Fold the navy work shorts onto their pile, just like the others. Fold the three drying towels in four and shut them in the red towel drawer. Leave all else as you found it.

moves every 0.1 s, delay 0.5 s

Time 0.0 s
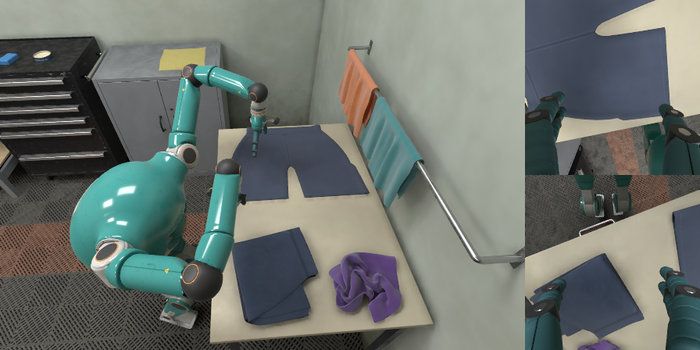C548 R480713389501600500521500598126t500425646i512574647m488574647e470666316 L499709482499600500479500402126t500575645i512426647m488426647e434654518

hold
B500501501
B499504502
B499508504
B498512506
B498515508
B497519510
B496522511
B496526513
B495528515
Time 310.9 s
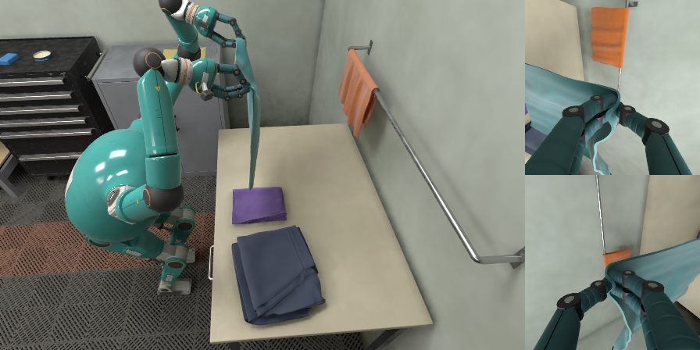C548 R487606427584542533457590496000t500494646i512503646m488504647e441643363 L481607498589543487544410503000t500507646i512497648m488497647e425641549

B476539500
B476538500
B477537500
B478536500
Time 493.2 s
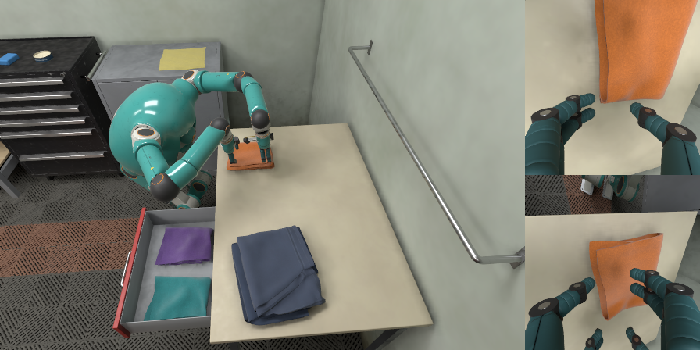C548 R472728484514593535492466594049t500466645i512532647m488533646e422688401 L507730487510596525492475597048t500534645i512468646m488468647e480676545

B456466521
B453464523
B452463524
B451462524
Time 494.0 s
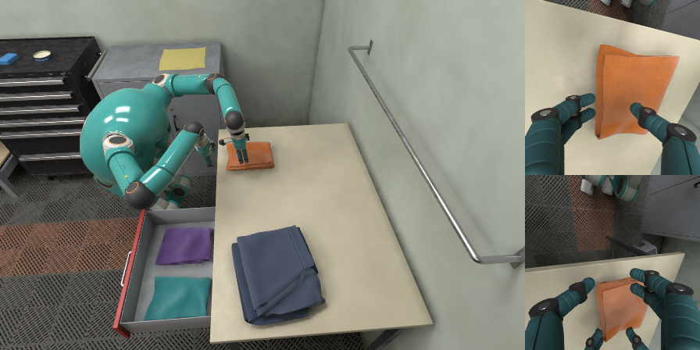C548 R442728478511593536482466592049t500466645i512532647m488533646e400688391 L476730486508596526482475595048t500534645i512468646m488468647e442676540

B461470519
B466474517
B472478514
B478483511
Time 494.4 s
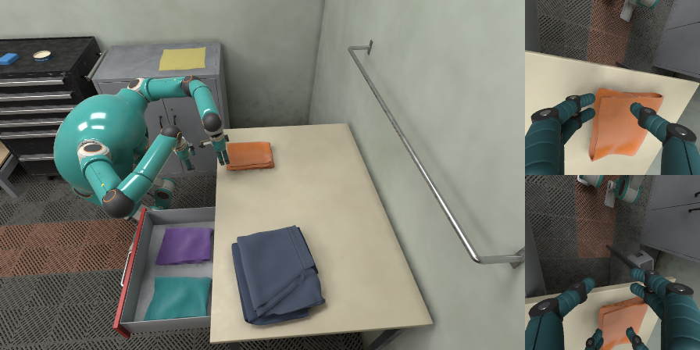C548 R421728473508593537476466591049t500466645i512532647m488533646e386688383 L455729482506596527475475594048t500534645i512468646m488468647e418676534

B484488508
B491494504
hold
hold
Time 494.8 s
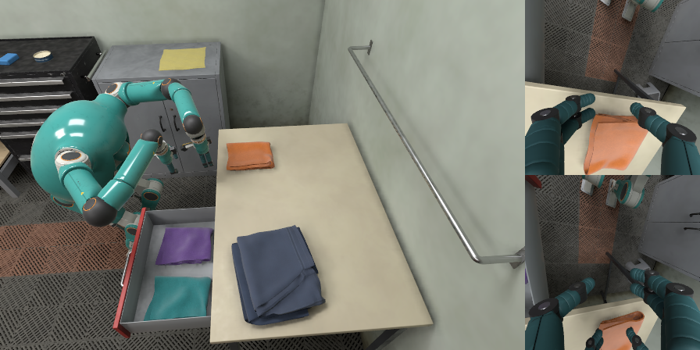C548 R406728467506593537471466589049t500466645i512532647m488533646e377688376 L439729479504596527470475592048t500534645i512468646m488468647e400676529

hold
hold
hold
R503500501499497499500t500492500i500508500m500508500 L501500505500504500500t500508500i500492500m500492500
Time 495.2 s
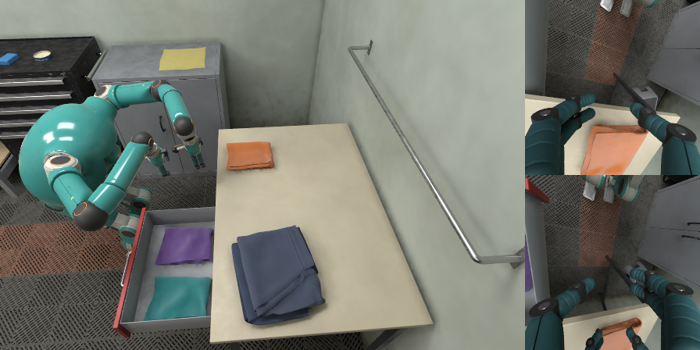C548 R400728465505592538469466589049t500466645i512532647m488533646e374688374 L433729477504596527468475591048t500534645i512468646m488468647e395676527

R507500502498494498500t500484500i500516500m500516500 L503500512500508500500t500516500i500483500m500483500
R510500504498491496500t500477500i500523500m500523500 L504500518499513499500t500523500i500476500m500476500
R513500504498489495500t500475500i500524500m500525500 L504500521499516499500t500522500i500475500m500476500
R514501504497488495500t500484500i500518500 L505500522500517500500t500515500m500483500
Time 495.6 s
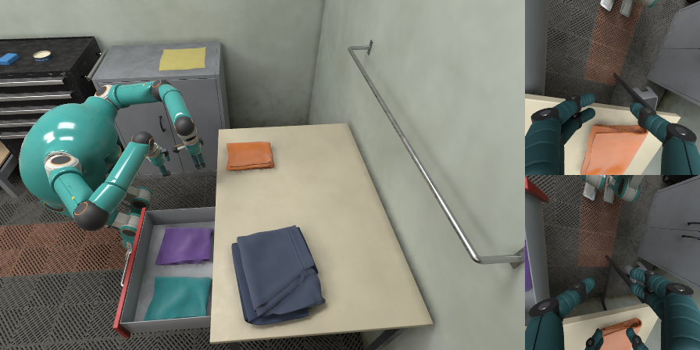C548 R401728465505593538469466589049t500466645i512532647m488533646e374688374 L434730478504596527468475592048t500534645i512468646m488468647e395676527

R515501505497488495500t500491499 L505501522500517500500t500511500
R515501506497488495500 L505501521500517499500
R516501506497488495500 L505500520500517499500e499496528
R516502506496488495500 L506500519499517500500t500499500
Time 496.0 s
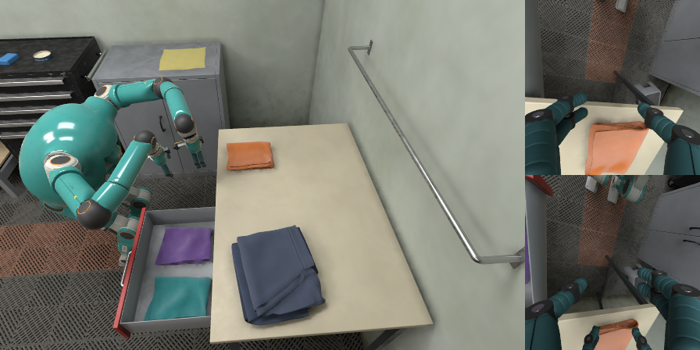C548 R404728466505593536459469586086t500448646i512551647m488551647e377689377 L435730483508596526481476595086t500552646i512449647m488449647e397675537

R516502506496488495500 L506500519499517500500t500499500
R517502507497488495500 L505501518500517500500
R517502507497488495500 L505501517500518499500
R517502507497488494500 L505501516500518499500
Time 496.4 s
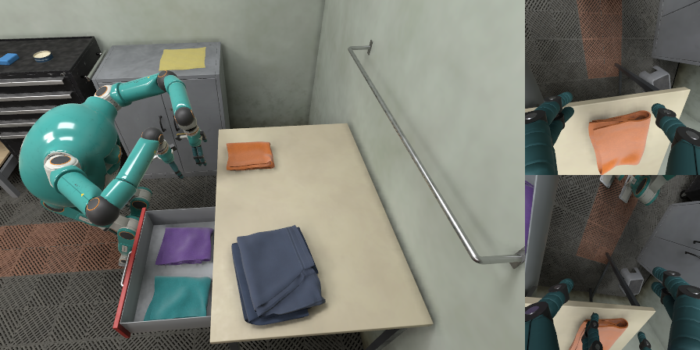C548 R411729469506595532440478577112t500435645i512564647m488564647e382690382 L437730493516596522509476597112t500566646i512436647m488436647e397674549

R517502507497488494500 L505500516500517499500
R517502507497489495500e507497512 L505501514499517500500
R518502508497489495500 L505501513499517500500
R519502508497488495500 L505501512500517499500e495500518
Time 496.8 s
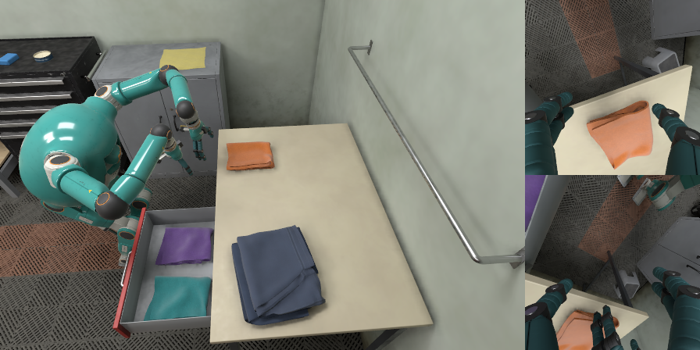C548 R419730471507596528426486565112t500435645i512564647m488564647e386691388 L440730501521596516534477591112t500565646i512436647m488436647e397675560

R519503508497488495500 L505502512500517499500
R519503510497488495500 L506502511500517500500
R520503511497488494500 L506503510499517500500
R521504512497488494500 L506504509499517499500
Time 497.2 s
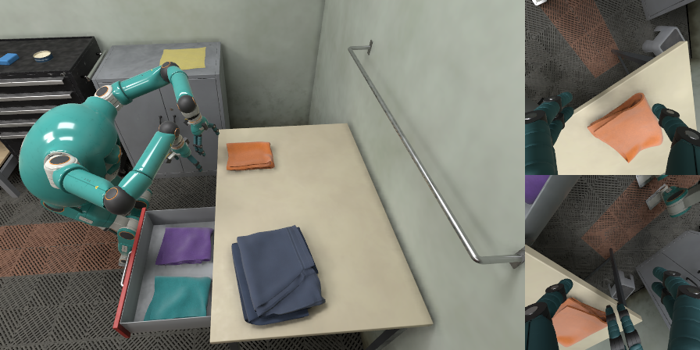C548 R425731474509596526416494554112t500435645i512564647m488564647e390691394 L442731506524597510554478581112t500565646i512436647m488436647e395676569

R521504512497488495500 L507505509500517499500
R521504513497488495500 L508505507500517499500
R522505513497488495500 L508506507499517500500
R523507512497488495500 L509508507499517500500e498505508
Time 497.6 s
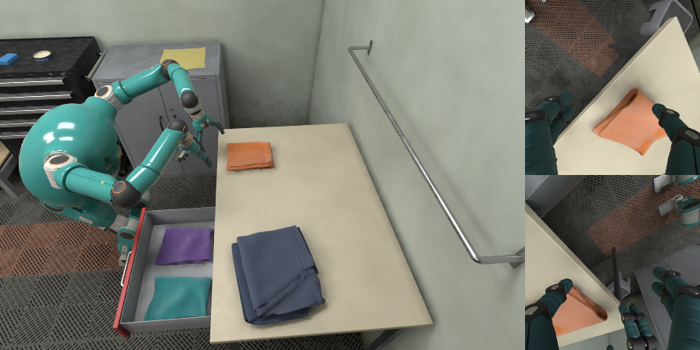C548 R433732478512597523407502537112t500435645i512564647m488564647e393692401 L444731511526596504573478565112t500565646i512436647m488436647e394678576

R523507511497488494500 L510509507500517499500
R522508510497488494500 L510510506500518499500
R522509509497489495500 L511511506499517499500
R521511507498491496500 L512512505499514499500
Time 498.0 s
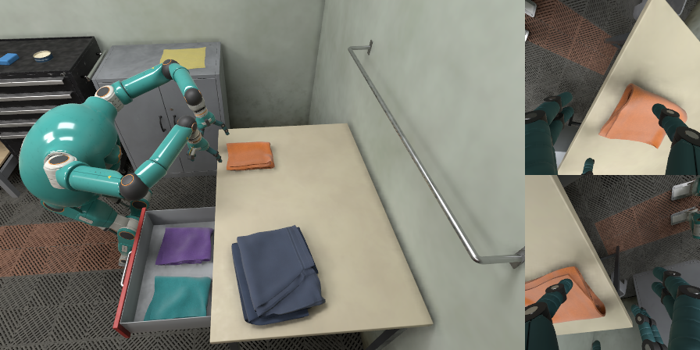C548 R443734483515597521403511520112t500435645i512564647m488564647e397693410 L447734514527596496587478545112t500565646i512436647m488436647e392681581

R518513505499493496500 L512513504500511499500
R514514502499496497500 L511514502500506500500
R510515501e501504506 L510514501500502500500
R506512501 L506513500
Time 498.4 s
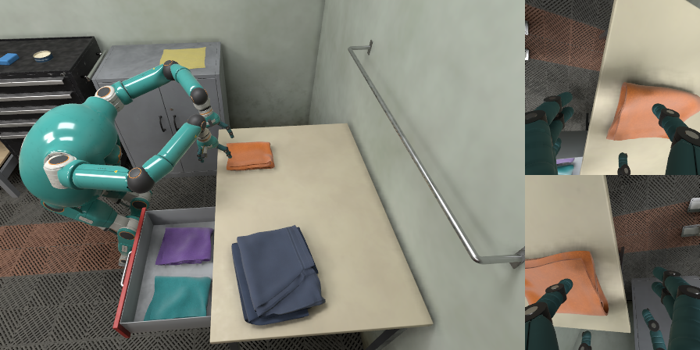C548 R454737488518596519402519499112t500435645i512564647m488564647e399694418 L452738517525596487596478518112t500565646i512436647m488436647e392684584

R502510500 L502510500
R500509500 L500509500
R499508500 L500507500
R499506500 L500506500
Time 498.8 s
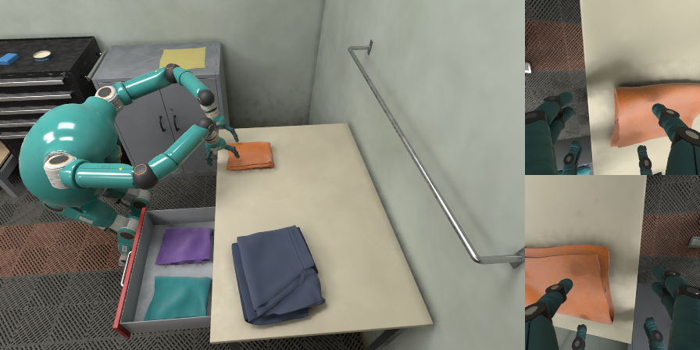C548 R460742489521596519403522492112t500435645i512564647m488564647e400697422 L456744518523596484597478508112t500565646i512436647m488436647e393688583

R500504500 L500505500
R500502500
hold
hold
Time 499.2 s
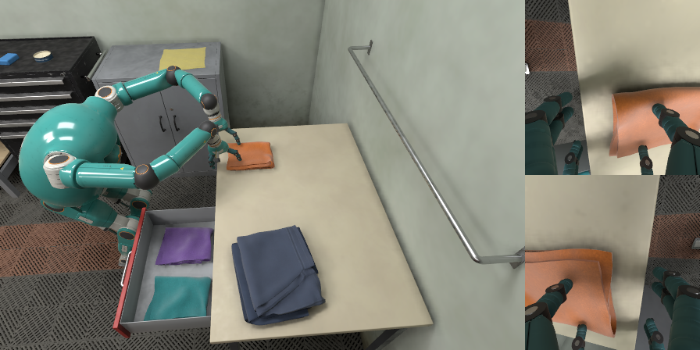C548 R461747489521596519403523492112t500435645i512564647m488564647e400699422 L457748518523596485597478508112t500565646i512436647m488436647e394690583

Rt500501501
hold
R501500500
L501500500t500499500
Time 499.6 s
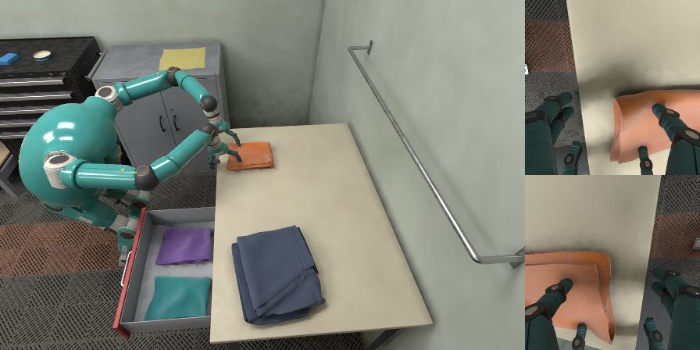C548 R461748489521596519403523492113t500434645i512564647m488564647e400699422 L457750518524596485597477508112t500565646i512436647m488436647e394691583

hold
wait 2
R499501500500500499500 L498501500500500499500
R497503500501500497500 L497503500500500497500
R494505499501500495500 L494505500501500494500
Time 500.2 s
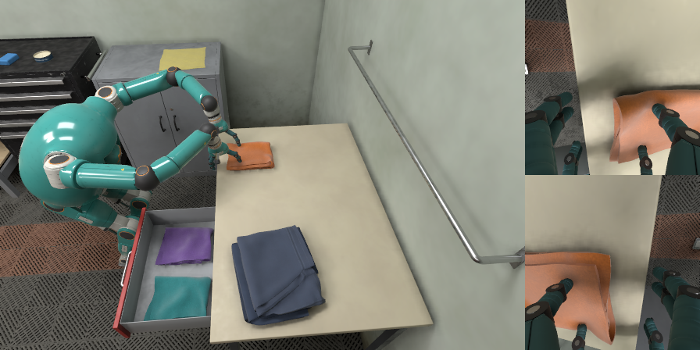C548 R461748489521596519403523492112t500435646i512564647m488564647e400699422 L457749518524596485597477508111t500565646i512436647m488436647e394691583

R491506499500500493500 L492506500501500492500
R489507499500500490500t500501500 L489507499501500490500
R488508498501500488500 L487508500501499488500
R486509498501500486500 L486509499501500487500e493499512
R485510498501500485500t500501500e494504479 L486509499501500486500
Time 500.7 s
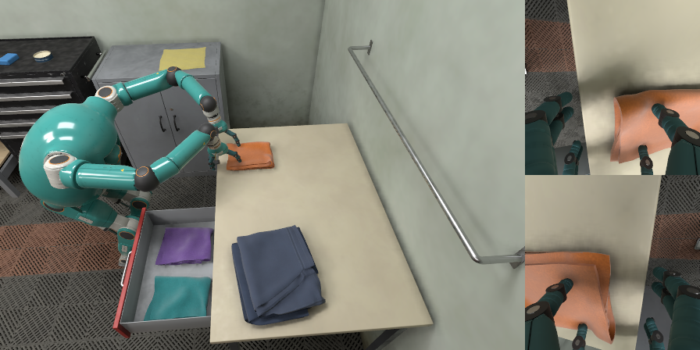C548 R460749490524595520404526492112t500435646i512564647m488564647e399700419 L456750518527595485596474508111t500565646i512436647m488436647e393691585

R485510499502500485500 L486509499502500484500
R486509499502500485500 L486510499502500484500
R486510498501500484500t500502500 L486510499501500484500
R486509499501500484500 L487509500501500484500
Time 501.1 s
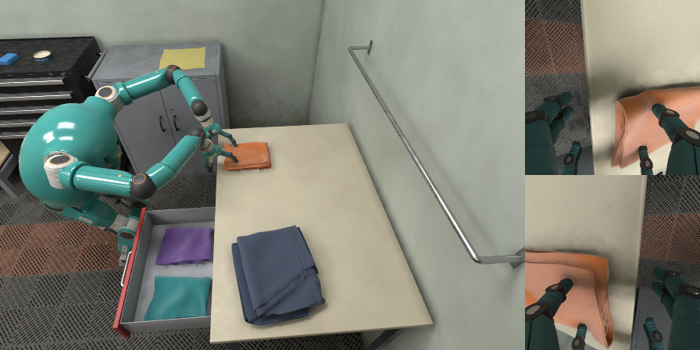C548 R455752489542589520411544493113t500434646i512564647m488564647e397702410 L451754518544589487590456507111t500565645i512436647m488436647e390691591

R487508499502500485500 L488509500501500484500
R489508499502500485500 L489508499501500485500
R490507499501500486500 L490507499501499486500
R491506500501500488500 L492506499501499487500
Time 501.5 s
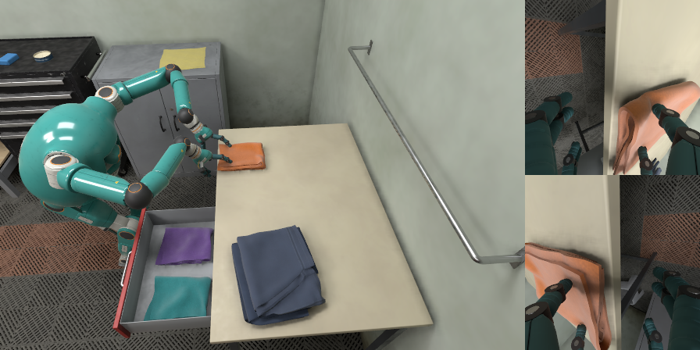C548 R449756488561576522423564494113t500434645i512564647m488564647e395706403 L446757517564576488577436506112t500565645i512436647m488436647e388694594

R493505500501500490500 L493505499501500490500
R495503499501500492500t500502501 L495504500501500493500
R497502500500500495500 L497502500501500495500
R498502500500500497500 L498502500
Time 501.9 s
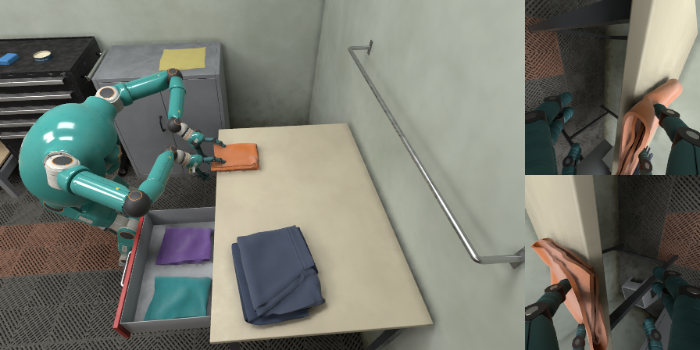C548 R445759488577560524439579495113t500434645i512564647m488564647e393713401 L441760517579560489561421505112t500565645i512436647m488436647e388702594

R499501500 L499501500500500499500
Rt500502500
hold
hold
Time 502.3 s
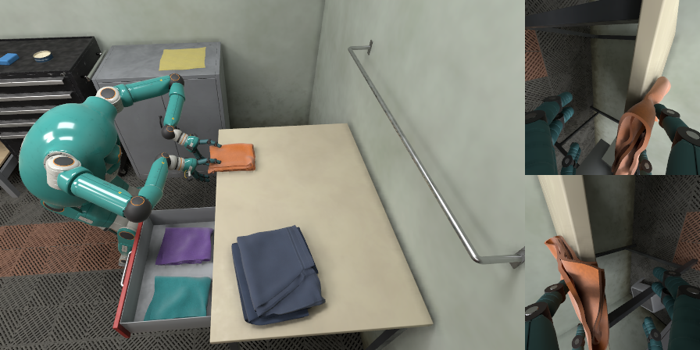C548 R442760488583551525449586496113t500435645i512564647m488564647e392718400 L439761517586551490551414504112t500565645i512436647m488436647e389707593

hold
hold
hold
hold
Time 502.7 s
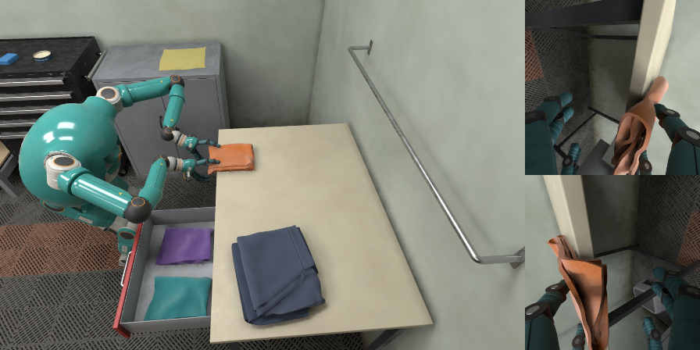C548 R442760488584549525450587496112t500435645i512564647m488564647e392718400 L439761517586549490550413504112t500565645i512436647m488436647e389707593

R501500500500500499500t500506501i500496500m500495500 L501499500500500499500t500494500i500505500m500503499
R502499500500500497500t500505500 L502498500500500498500
R503499500500500496500m500495500 L502498500500500497500i500505500m500504500
R503499500501500495500t500503500i500496500m500495500 L503498500500500497500t500497500i500505500m500505500
R504499500501500495500m500495500 L503498500501500497500i500505500m500505500
R504499501500500495500t500503500i500496499m500495500 L503498500501500497500t500497500i500505500m500505500
R504498501500500495500t500503500i500496500m500495500 L503498501500500497500t500497500i500505500m500505500
R503499500501500495500t500504500i500496500m500495500 L503498501500500497500t500496500i500505500m500505500
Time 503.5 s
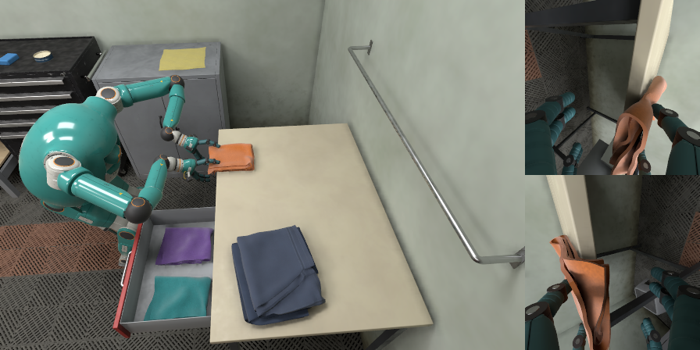C548 R443759488585546525453588496105t500439645i512561647m488559647e392719400 L439760517588547490548412504103t500561645i512441647m488440646e389707593

R503499500501500494500t500504500i500495500m500495500 L502498501500500496500t500496500i500505500m500505500
R503499500500500494500t500504500m500495500 L502498500500500496500t500496500i500505500m500505500
R503498501500500495500t500504500i500495500m500495500 L502498500500500497500t500496500i500505500m500505500
R503498501501500495500t500504500i500495500m500495500 L503498500501500497500t500496500i500505500m500505500
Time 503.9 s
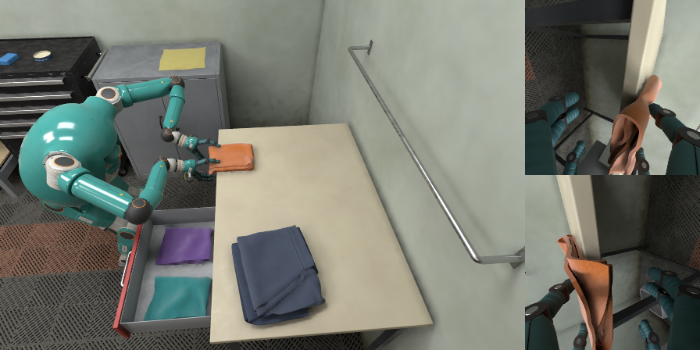C548 R445759488589539525460592496096t500442645i512556647m488554647e392721401 L441759517590543490544410503094t500558645i512447646m488446647e389708593

R503498500501500495500t500504500i500495500m500495500 L503498500501500497500t500496500i500505500m500505500
R503498500500500495500t500504500i500495500m500495500 L502498500500500497500t500496500i500505500m500505500
R503498500500500495500t500504500i500495500m500495500 L502498500500500497500t500496500i500505500m500505500
R503499500501500495500t500504500i500495500m500495500 L502498500500500497500t500496500i500505500m500505500
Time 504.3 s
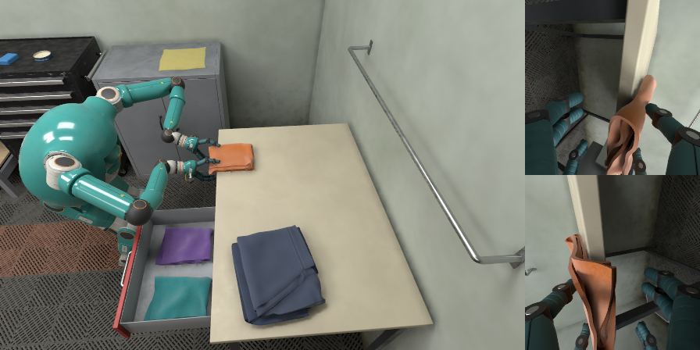C548 R446758488592531525469595497085t500447645i512550647m488547647e391723401 L442758517592538490539408503083t500553645i512453646m488452646e389709593

R503499500501500495500t500504500i500495500m500495500 L502498500500500496500t500496500i500505500m500505500
R502498500501500495500t500504500i500495500m500495500e501501502 L502498501500500497500t500496500i500505500m500505500
R501497500t500504500i500495500m500495500 L502497501t500495500i500505500m500505500e501497498
R501496500t500505500i500495500m500495500 L501496500t500495500i500505500m500505500
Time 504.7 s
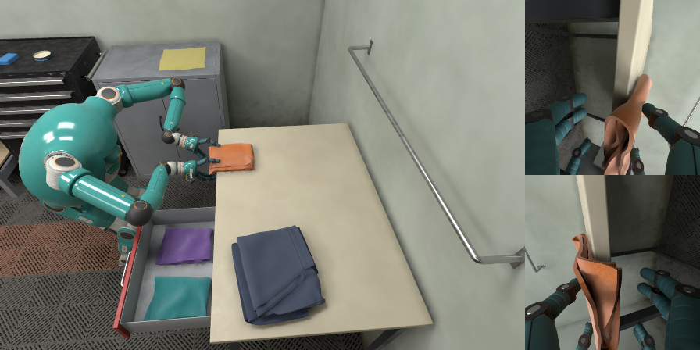C548 R447757488593525525475597497076t500451645i512545647m488542647e391724401 L443757517593535490535406503074t500549645i512458646m488457646e389710593

R500496500499500502500t500505500i500495500m500495500 L501496499500500501500t500495500i500505500m500505500
R499496500499500504500t500505500i500495500m500495500 L500497500500500502500t500495500i500505500m500505500
R499496500499500505500t500505500i500495500m500495500 L500496500500500502500t500495500i500505500m500505500
R500496500500500506500t500505500i500495500m500495500 L500496500500500503500t500495500i500505500m500505500
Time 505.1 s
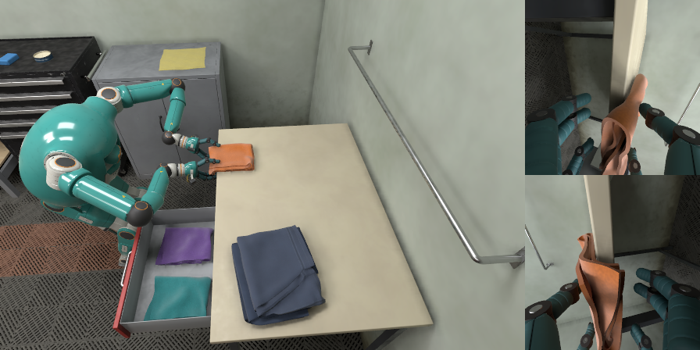C548 R448756489595519526481598499064t500456645i512539647m488536647e391725401 L444756517595531490531405503062t500543645i512465646m488464646e389710592

R500495500500501506500t500505500i500495500m500495500 L501496500500500504500t500495500i500505500m500505500
R500495500499500507500t500505500i500495500m500495500 L501496500500500504500t500495500i500505500m500505500
R500495500499500507500t500505500i500495500m500495500 L500496500499500504500t500495500i500505500m500505500
R500495500500500506500t500505500i500495500m500495500 L500496500499500504500t500495500i500505500m500505500
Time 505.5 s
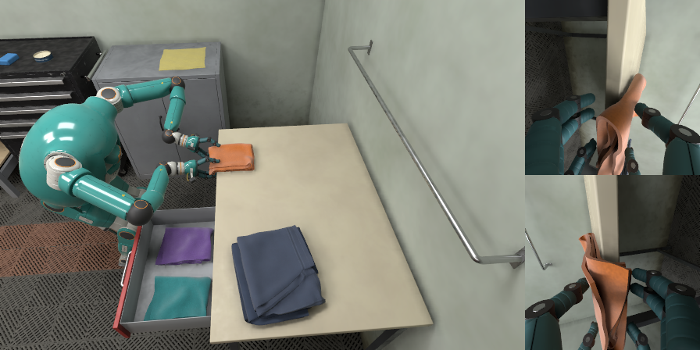C548 R448754488594523525477597498054t500461645i512534647m488531647e392723401 L444755517594533490533406503052t500538645i512470647m488468647e389708593

R500496500500500506500t500505500i500495500m500495500 L501496500500500505500t500495500i500505500m500505500
R500496500499500506500t500505500i500495500m500495500 L501496500500500506500t500495500i500505500m500505500
R500495500499500507500t500505500i500495500m500495500 L500495500499500507500t500495500i500505500m500505500
R500495500499500509500t500505500i500495500m500495500 L500495500499500507500t500495500i500505500m500505500
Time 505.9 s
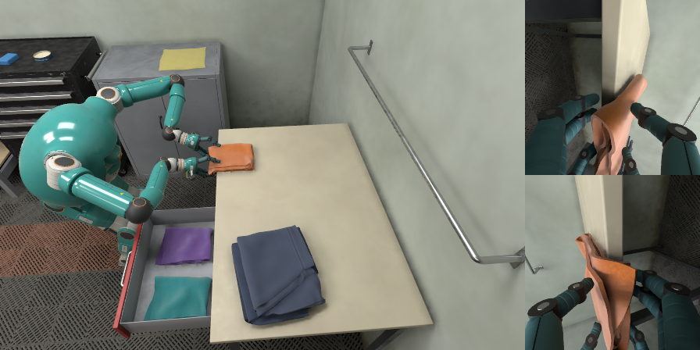C548 R448752488591532525467594497043t500467645i512528647m488525647e392718401 L444753517592538490539408503040t500532645i512475647m488474647e389705593

R500494500499500510500t500505500i500499500m500495500 L500494500500500507500t500495500i500505500m500505500
R500493500499500510500t500505500m500495500 L500495500500500507500t500495500i500505500m500505500
R500494500499500507500t500505500m500494500 L500494500499500505500t500495500i500505500m500505500
R500495500500500504500t500505500m500494500 L500495500t500495500i500505500m500505500
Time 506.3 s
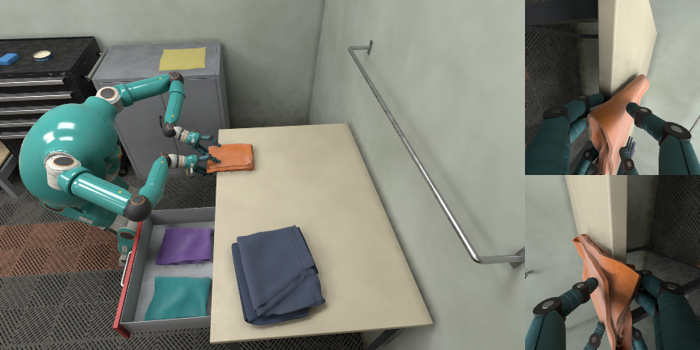C548 R448751488588541525458591497032t500473645i512523647m488519647e393715400 L444752517588546490546411504028t500526645i512481647m488480647e388702594

R500495500t500505500m500494500 L501496500500500500500t500495500i500505500m500505500
R500496500t500505500m500494500 L501496500t500495500i500500499m500505500
R500497500t500505500m500493500 L501496500t500495500i500500499m500506500
Rt500506500m500493499 Lt500494500m500506500
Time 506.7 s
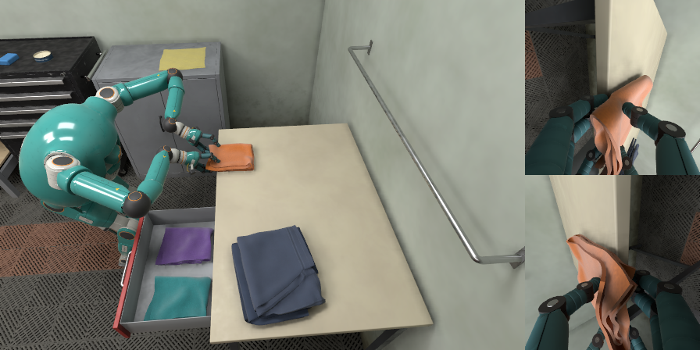C548 R448749488582552524447585495023t500478645i512521647m488514647e394709401 L444750517584554490554416504017t500521645i512487647m488486647e388698595

Rt500507500m500492499 Lt500494499m500507499
Rt500505499m500494498 Lt500493499m500508499
Rt500512495i500491498m500488495 Lt500493497i500504499m500507497
Rt500520490i500484495m500481491 Lt500484493i500511496m500514494
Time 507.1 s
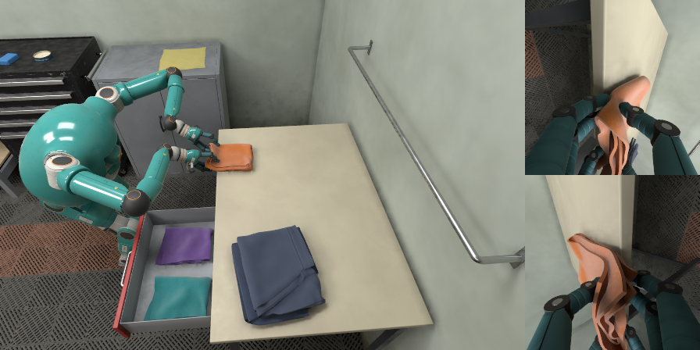C548 R448747488581553524446584496016t500483646i512522647m488509648e394708400 L444748517584554490554416505010t500516646i512487647m488490648e388697595

Rt500526486i500480493m500476488 Lt500475488i500517493m500520490
Lt500474486i500517492m500522489
hold
Ri500489495
R500499499 L500499500
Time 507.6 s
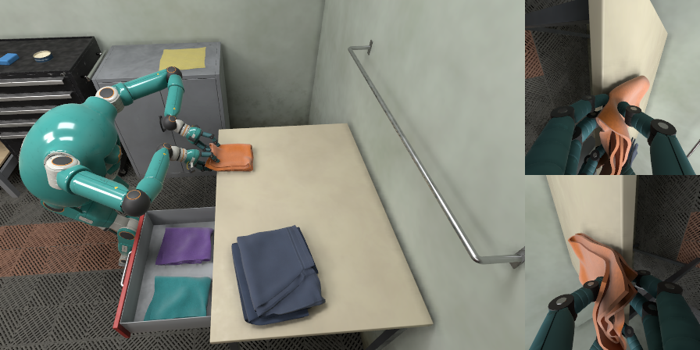C548 R448747489581553524446584496009t500486646i512515645m488508648e394708400 L444748517584554490554416504007t500514646i512489646m488491648e388697595

R500493499500500502500 L500493500500500502500
R501486500500500504500 L501485501500500504500
R502478500499500506500 L502477501499500506500
R503473500499500508500 L503473501499500508500
R505470500499500509500 L504470500499500509500e494475502
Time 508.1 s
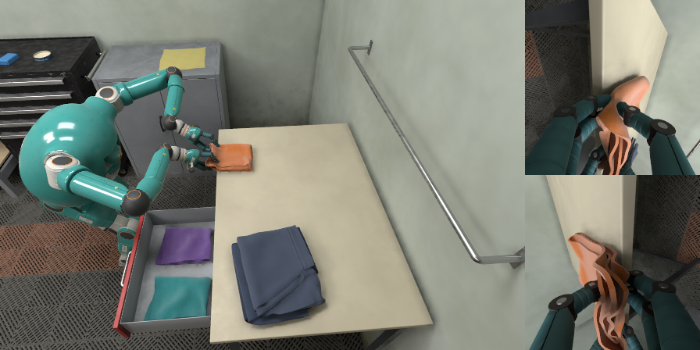C548 R448747489581553524446584495006t500487646i512512644m488507648e394708400 L444748517584554490554416504004t500513646i512491646m488492648e388697595

R506471500500501510500 L505470500499500509500e495476499
R507471500500501509500 L506470501499500509500e495479499
R507470501499500509500 L507471501499500509500
R507471500499500509500 L507472501499500509500
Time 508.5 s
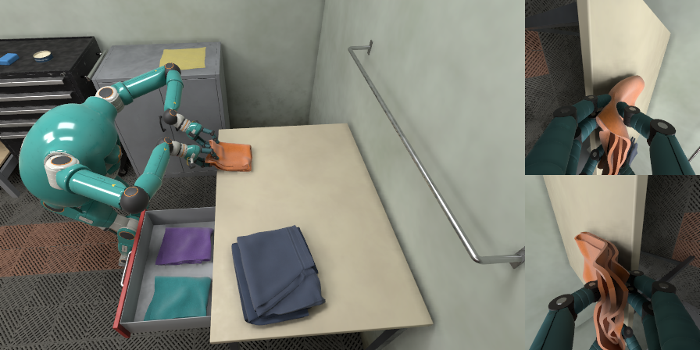C548 R448737489575562524438578494006t500487645i512512644m488507648e394701401 L445738517578562489563422505004t500513646i512491646m488492648e386690596

R508470500499500508500 L507470501499500508500
R508471500499500508500 L507471501500499508500
R508472501500500508500 L508471501500499508500
R508472500500501508500 L508471501499500508500
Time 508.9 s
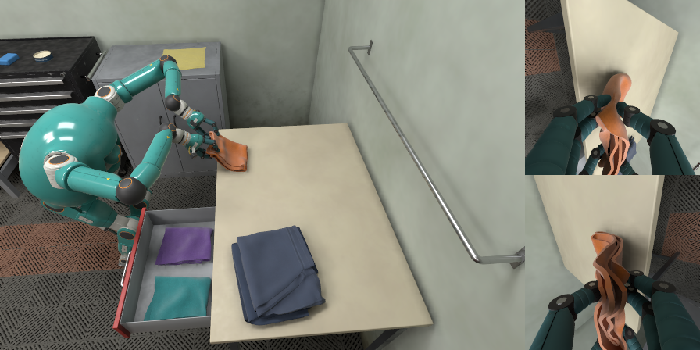C548 R451726489567571523429570494006t500487645i512512644m488508648e394691403 L447727518570570488571430506004t500512646i512491646m488492648e384681596

R508471500499501508500t500523488 L507471501499500508500
R506473501499500507500e500483516 L506473501499500507500
R505476500500500506500e499484513 L505477500500500506500
R503482500500500504500 L503482500500500504500t500477488
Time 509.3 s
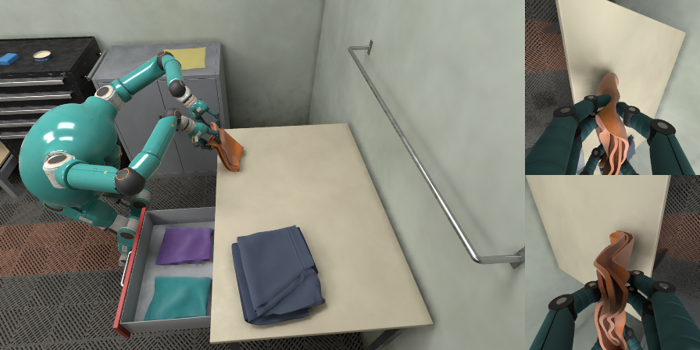C548 R454714489558578522421560493006t500487645i512512644m488508649e395684408 L450715518561579488579440506004t500512645i512491646m488491648e384675593

R502487500 L502487500
R501494500 L501493501
hold
hold
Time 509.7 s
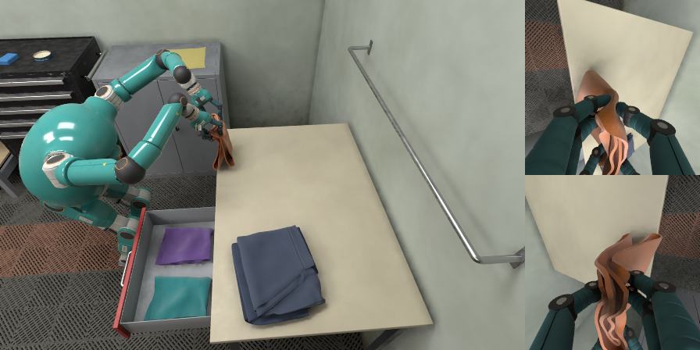C548 R456703489549585522414551493006t500488645i512512645m488508649e395678414 L453704518552585487586449507004t500512645i512491646m488491648e385671588

hold
hold
hold
hold
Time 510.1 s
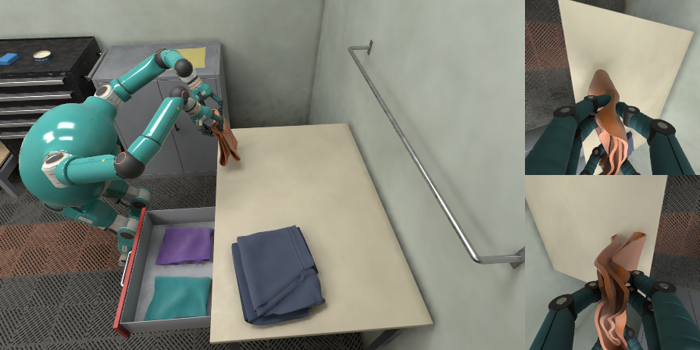C548 R457699489548585522414550493006t500488645i512512645m488508649e394676416 L453700518551585487586450507004t500512645i512491646m488491648e385670587

hold
hold
hold
hold
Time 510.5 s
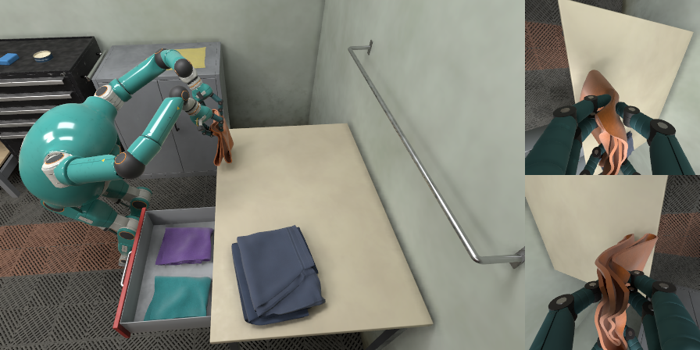C548 R457699489548585522414550493006t500488645i512512645m488508649e394676416 L453700518551585487586450507004t500512645i512491646m488491648e385670587

hold
hold
hold
hold
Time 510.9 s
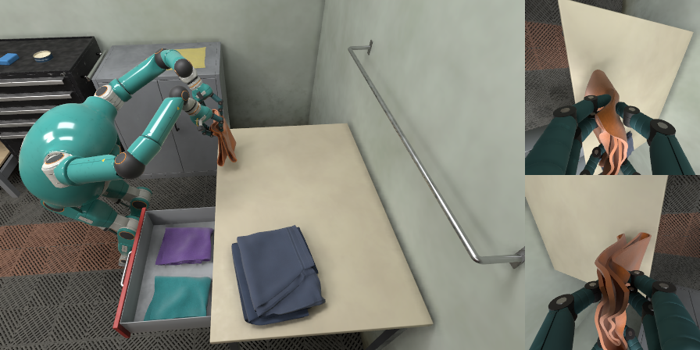C548 R457699489548585522414550493006t500488645i512512645m488508649e394676416 L453700518551585487586450507004t500512645i512491646m488491648e385670587

hold
hold
hold
hold
